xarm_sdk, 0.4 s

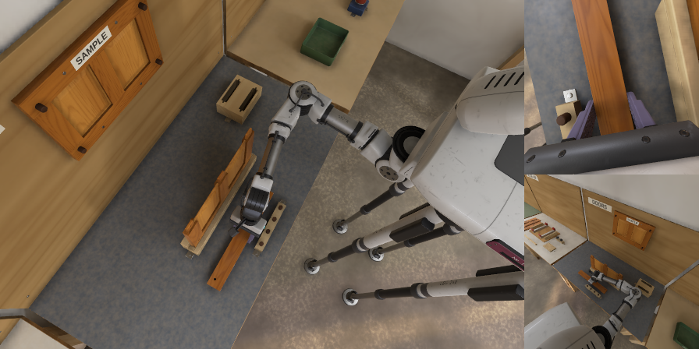R 494 439 27, -6 33 -94, 98 18 -1, 50. Base. Camera 386 633 1143, 16 -35 -92, -78 -61 9
arm.set_servo_cartesian([493.7, 439.3, 26.5, -179.7, -19.4, 100.2])
arm.set_gripper_position(386)
base.move(0.0, 0.0, 0.0)

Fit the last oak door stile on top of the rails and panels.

arm.set_servo_cartesian([496.2, 408.1, 106.1, -179.8, -19.4, 100.3])
arm.set_gripper_position(308)
base.move(0.1, -0.1, 0.0)
